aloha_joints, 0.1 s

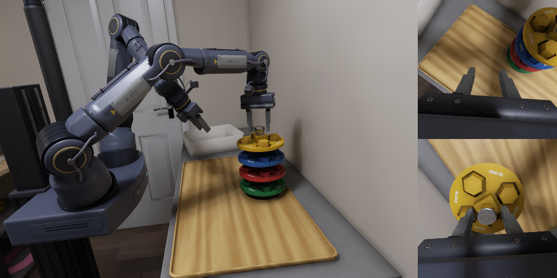R joints -32 67 -15 38 -5 85 141, 608 38 1058, 0 0 -100, -90 43 0, 51. L joints -41 21 -6 125 -66 52 -69, 411 125 1061, 50 29 -82, 50 -86 0, 44. Torso joints 579. Base. Camera 406 -795 1289, 2 96 -29, 99 -6 -10
[-0.711, 0.358, -0.096, 2.186, -1.149, 0.904, -1.202, 0.40, -0.551, 1.164, -0.262, 0.659, -0.081, 1.481, 2.458, 0.46, 0.579, 0.000, 0.000, 0.000]

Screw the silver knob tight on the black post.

[-0.711, 0.358, -0.096, 2.187, -1.149, 0.904, -1.200, 0.40, -0.585, 1.063, -0.270, 0.777, -0.086, 1.468, 2.466, 0.46, 0.579, 0.000, 0.000, 0.000]
